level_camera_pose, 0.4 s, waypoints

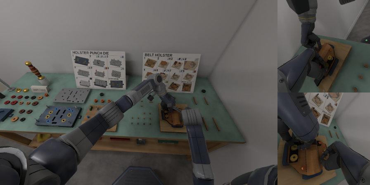R 273 592 308, -1 100 1, 62 0 78, 0, tips 18 43 122, 17 55 123, 7 44 64, -10 42 57, -22 41 52. L 179 589 367, 0 100 0, -86 0 51, 0, tips 17 -38 122, 15 -63 124, 6 -43 68, -10 -40 60, -21 -40 55. Base. Head 3 48. Camera 639, 0 75 67, 100 0 0
R568648327499600501562500578000t500500500i500500500m500500500r500500500l500500500 L545647342500600500414500551000t500500500i500500500m500500500r500500500l500500500 B500500500 E500500

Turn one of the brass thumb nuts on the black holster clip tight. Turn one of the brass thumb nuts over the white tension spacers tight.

R569648326499600500565501576000t497496502i498505502m500500503r500500502l500500502 L544647341500600500416500554000t499490496i503516494m500499496r500500497l500499497 E501500
